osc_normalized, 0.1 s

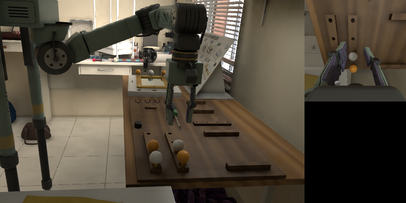R 617 -251 106, 0 1 -100, 100 6 0, 40. Base. Camera 492 -881 366, 7 94 -33, 100 -6 5

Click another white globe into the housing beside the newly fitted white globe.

[-0.005, -0.061, -0.041, 0.000, 0.000, 0.000, 0.33, 0.000, 0.000, 0.000]
